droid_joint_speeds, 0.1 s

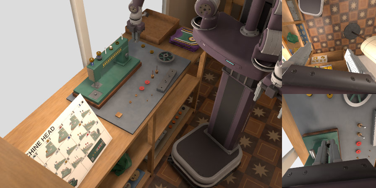R joints 59 35 35 91 -2 19 -77, 254 -517 197, 0 -2 -100, -34 94 -2, 11. L joints 36 -14 37 105 0 52 -36, 293 359 432, 0 0 -100, 0 100 0, 94. Torso joints 935. Base. Camera 1072 623 1230, -41 -55 -73, -80 60 -1

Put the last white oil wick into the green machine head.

[-0.46, -0.25, -0.18, 0.05, 0.01, 0.38, 0.45, 1.00, 0.00, 0.00, 0.00, 0.00, 0.00, 0.00, 0.00, 0.00, 0.000, 0.000, 0.000, 0.00]
